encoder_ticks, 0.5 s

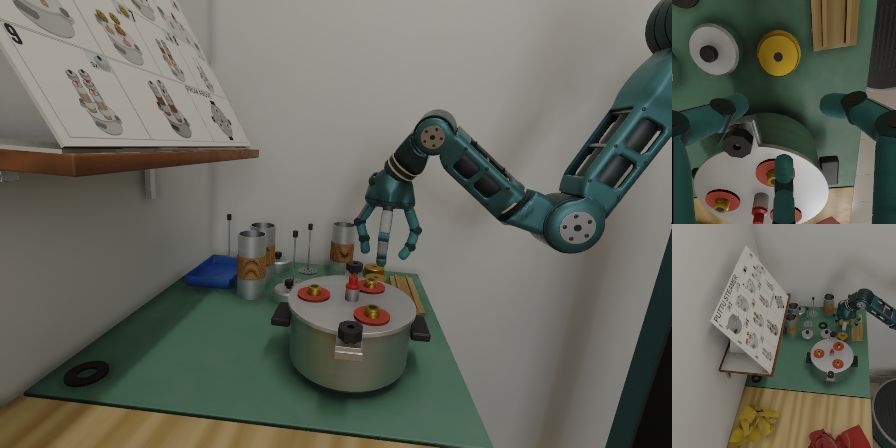R joints 5 16 111 -21 -92 -152, 494 -76 143, 2 1 -100, -77 64 -1, 68, tips 0 -42 152, 37 21 152, -36 21 152. Torso joints 726. Base. Camera 576 568 341, 2 -97 -22, -100 -4 7
2107,2231,3314,1808,1003,315,68,0,-42,152,37,21,152,-36,21,152,726,0,0,2048

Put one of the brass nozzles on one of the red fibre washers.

2173,2207,3179,1839,1164,302,68,0,-42,152,37,21,152,-37,21,152,726,0,0,2048
